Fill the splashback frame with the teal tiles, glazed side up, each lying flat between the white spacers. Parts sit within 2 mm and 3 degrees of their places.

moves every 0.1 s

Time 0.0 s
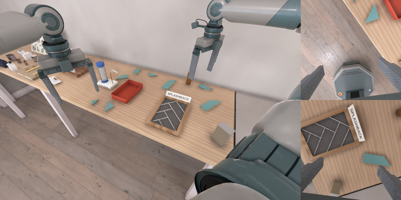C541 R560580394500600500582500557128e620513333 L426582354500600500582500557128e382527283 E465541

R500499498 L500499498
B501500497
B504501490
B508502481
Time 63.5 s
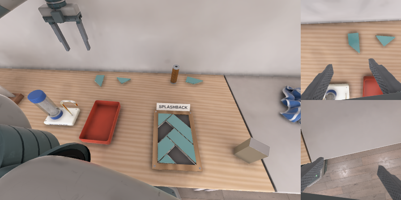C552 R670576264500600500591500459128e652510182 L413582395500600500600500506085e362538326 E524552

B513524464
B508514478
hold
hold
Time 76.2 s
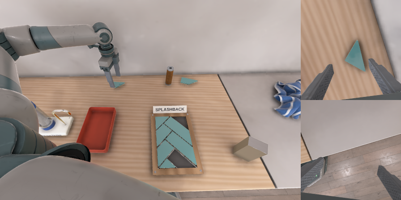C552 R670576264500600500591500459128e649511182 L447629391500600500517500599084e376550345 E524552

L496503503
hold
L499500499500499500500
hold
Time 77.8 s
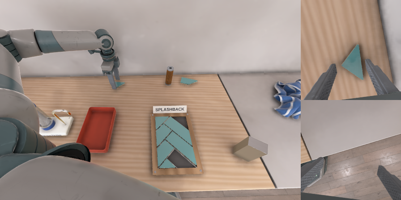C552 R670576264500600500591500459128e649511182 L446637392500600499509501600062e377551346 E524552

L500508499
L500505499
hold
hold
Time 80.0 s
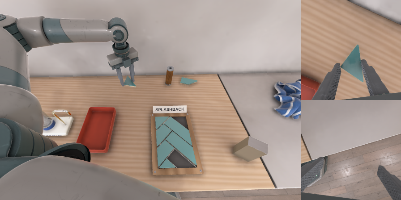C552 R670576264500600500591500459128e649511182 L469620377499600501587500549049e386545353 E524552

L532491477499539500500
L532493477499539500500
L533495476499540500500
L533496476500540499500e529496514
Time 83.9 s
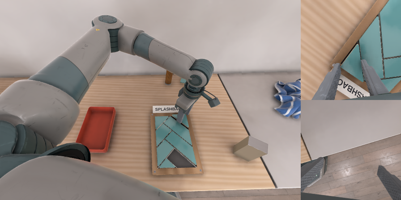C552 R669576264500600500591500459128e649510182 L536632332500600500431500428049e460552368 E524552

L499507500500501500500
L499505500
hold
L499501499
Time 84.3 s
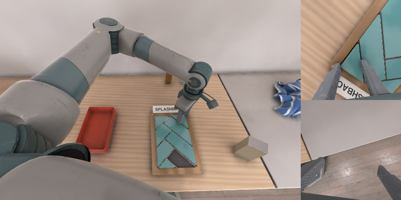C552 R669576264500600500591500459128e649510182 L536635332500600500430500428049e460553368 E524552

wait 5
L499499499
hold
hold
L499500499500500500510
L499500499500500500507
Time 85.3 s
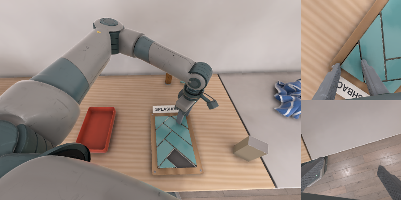C552 R669576264500600500591500459128e649510182 L536635332500600500431500428053e460553368 E524552

hold
L499499500
hold
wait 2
L499492500
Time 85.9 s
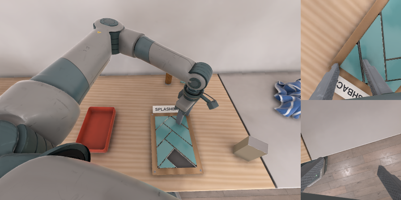C552 R669576264500600500591500459128e649510182 L536635332500600500431500428056e460553368 E524552

L500484503500499500500
L503472512500497500500
L507466524500495500504
L511468539500492500500
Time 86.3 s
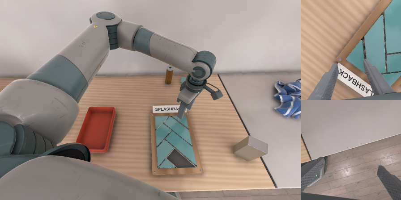C552 R669576264500600500591500459128e649510182 L538626337500600500433500425060e460549369 E524552

L515475550500491500505
L517486558500489500500
L518493561500489500504e506495499
L518499561501489500500
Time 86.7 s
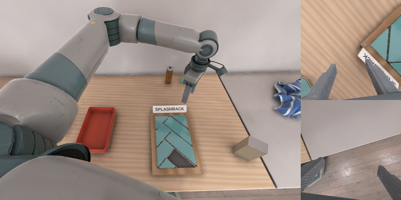C552 R670576264500600500591500459128e649510182 L543621354499600499442499418069e460546369 E524552

L518502562501489500500
L518506561501489499500
L518508561501489499500
L518511560502490499500
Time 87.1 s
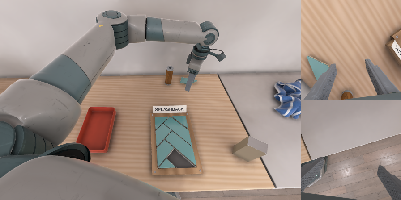C552 R669576264500600500591500459128e649511181 L551624378499600499455498411069e465548367 E524552

L517512558502490500500e532509491
L515513551502491500500
L512512542501492500500
L508512529501494499500
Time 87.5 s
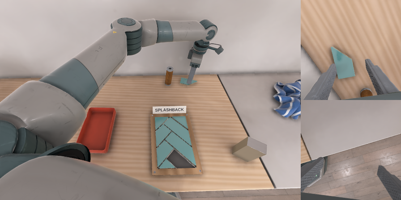C552 R669577264500600500591500459128e649511181 L555628394499600499464498407069e476552364 E524552

L504510518502496499500
hold
L500502502501499500500
hold
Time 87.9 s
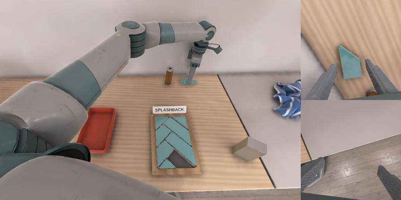C552 R669577264500600500591500459128e649511181 L557631399500600500467500406069e480554363 E524552

L499500499
hold
hold
L498504500
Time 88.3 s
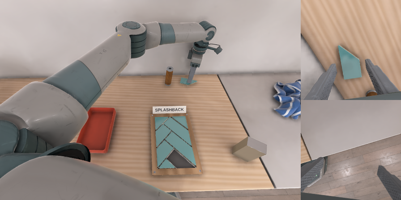C552 R669577264500600500591500459128e649511181 L557631399499600500467499406069e480554363 E524552

L498509500501500499497
L499514500
L499516500
L499515500
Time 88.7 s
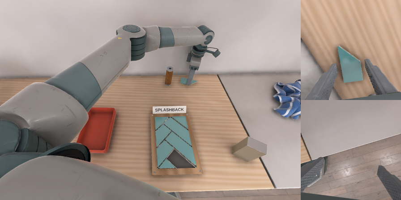C552 R669577264500600500591500459128e649511181 L557636399500600500467500406066e480557363 E524552

L499513500
L498509500
L498506499500500500497
hold
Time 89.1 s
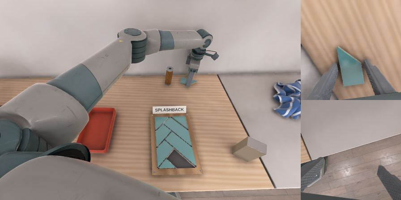C552 R669577264500600500591500459128e649511181 L557640399500600500467500405063e480559363 E524552

hold
L499499500
hold
hold
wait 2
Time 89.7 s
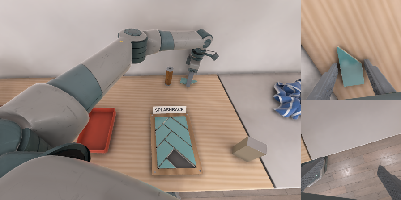C552 R669577264500600500591500459128e649511181 L557640399500600500467500405063e480559362 E524552

L499499499500500500460
L499499499500500500460
L499499499500500500460
L498499499500500500490
L498495498500500500490
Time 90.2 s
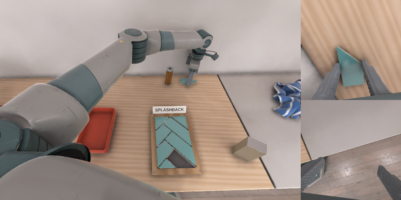C552 R669577264500600500591500459128e649511181 L557640399500600500467500405050e481559362 E524552

L498488497500500500490
L496478489500501500500e494484504
L493469476500502500500e483479507
L488466461500504500500e473478509
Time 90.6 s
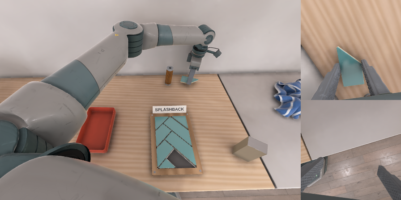C552 R669577264500600500591500459128e648511181 L556632394500600501466501406050e477554364 E524552

L485469448500506500500e471481510
L484476441499507500500e473484508
L483484436499507500500
L483487435499507500500
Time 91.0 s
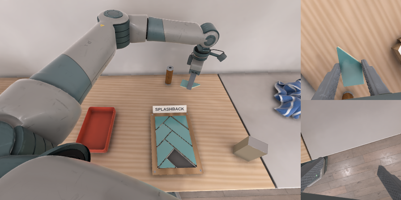C552 R669576264500600500591500459128e649510181 L551624375501600501459502409050e467547367 E524552

L482490434499507500500
L482493434499507501500
L482495434499506501500e494495501
L482497434499507501500
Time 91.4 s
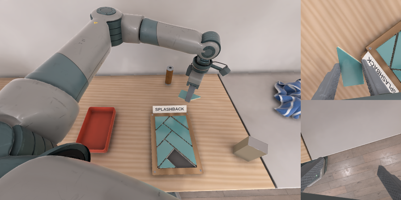C552 R669576264500600500591500459128e649510181 L545622352500600502452502413050e462545368 E524552

L482498434499507500500
L482499434499507500500
L482501434499506500500
L483502434499506501500
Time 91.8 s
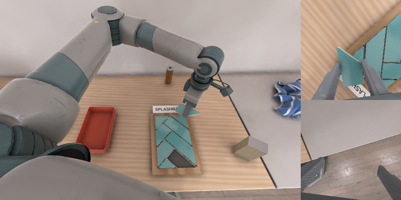C552 R669576264500600500591500459128e649510182 L540622333501600501445502416050e463545368 E524552

L483503433499507501500e523504496
L483504434499507500500e528503493
L483506434499507500500
L482508435499506500500
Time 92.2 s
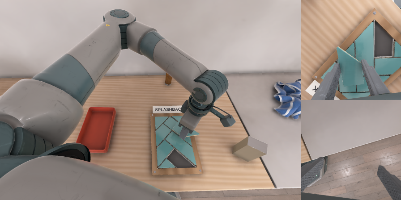C552 R669577264500600500591500459128e649510182 L533624307500600501438501421050e472546366 E524552

L483510436499506500500
L484512442499506500500
L486515450499506500500
L489514463500505501500
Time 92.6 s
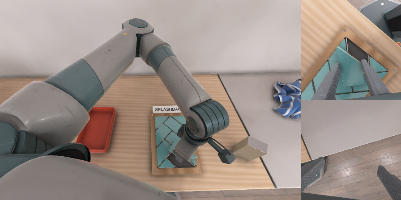C552 R669576265500600500591500459128e649510182 L529628290501600501433501426050e485551361 E524552

L493513477
L496510488500502500500
hold
hold
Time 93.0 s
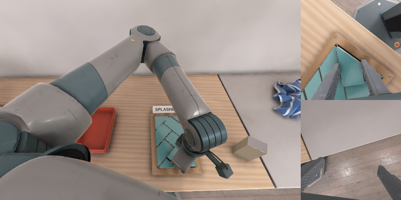C552 R669576265500600500591500459128e648510182 L527632283500600501431501428050e491555359 E524552

hold
hold
L499502500
L499504500
L499506500
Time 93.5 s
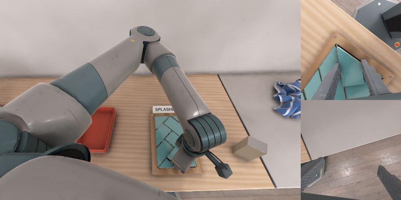C552 R669576265500600500591500459128e649510182 L527633284500600501431501428050e490556359 E524552

L499506500
L499505500499500500500
L498503500
L498502499
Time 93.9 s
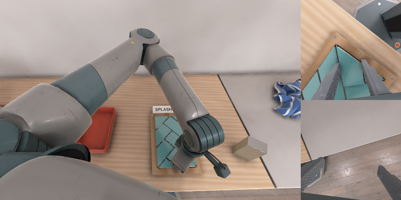C552 R669576265500600500591500459128e649510182 L527635284500600500431500428050e490558359 E524552

L498501499
hold
hold
hold
L499499500500500500510
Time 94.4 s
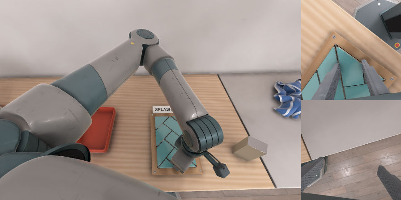C552 R669576265500600500591500459128e649510182 L527636284500600500431500428050e490558359 E524552

L499499500500500500507
hold
hold
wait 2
L498494501
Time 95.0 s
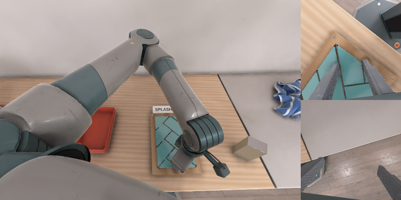C552 R669576265500600500591500459128e649510182 L527636284500600500431500428057e490558359 E524552

L495486505
L489476516
L483468527500500500524
L478465537
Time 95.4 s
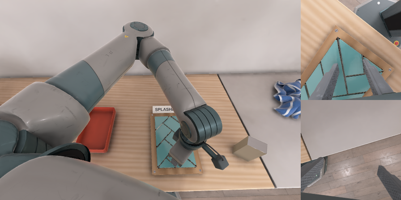C552 R669576265500600500591500459128e648510182 L525631287500600500431500428057e483552362 E524552

L474465543500500500540
L473467546501500500523
L472470546501500500529
L475475541
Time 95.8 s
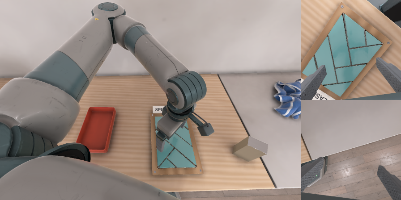C552 R669576265500600500591500459128e649510182 L517619302500600500431500428118e461541368 E524552

L478482535
L484490525
L490497516
L495500507
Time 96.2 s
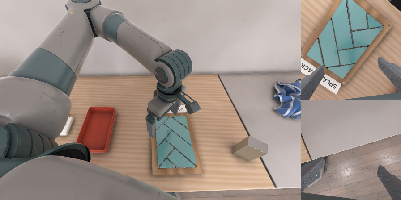C552 R670576264500600500591500459128e649511182 L510613314500600500431500428127e446538369 E524552

hold
L498500500
hold
hold
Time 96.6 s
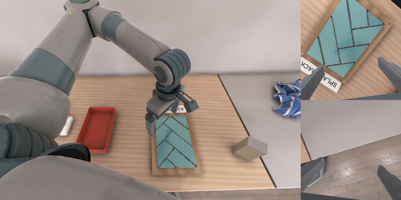C552 R670576264500600500591500459128e649511182 L510613315500600500431500428127e445538369 E524552

hold
hold
hold
hold
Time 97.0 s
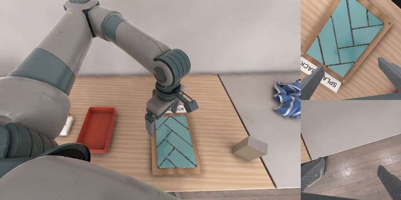C552 R670576264500600500591500459128e649510182 L510613315500600500431500428127e445538369 E524552

hold
hold
hold
hold
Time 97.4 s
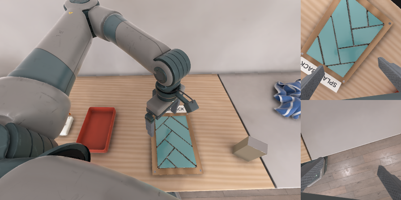C552 R670576264500600500591500459128e649510182 L510613315500600500431500428127e445538369 E524552

done
